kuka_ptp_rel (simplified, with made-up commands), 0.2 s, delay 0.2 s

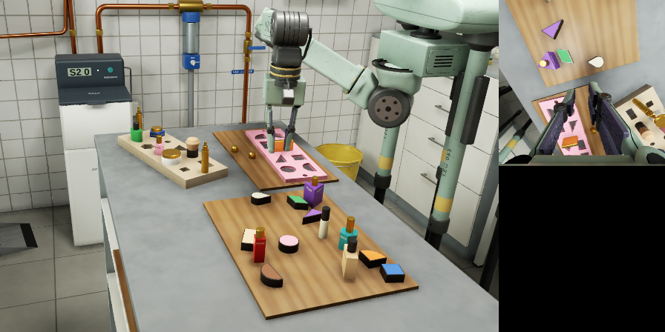R joints 41 114 -71 111 -61 98 3, 608 147 134, 0 -1 -100, 96 -29 1, 22. Torso joints 577. Base. Camera 1038 1103 545, -32 -85 -41, -94 33 5

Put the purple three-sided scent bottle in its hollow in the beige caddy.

PTP_REL {A1 -3.53, A2 -0.59, A3 -0.31, A4 2.13, A5 -0.57, A6 -0.87, A7 4.95}
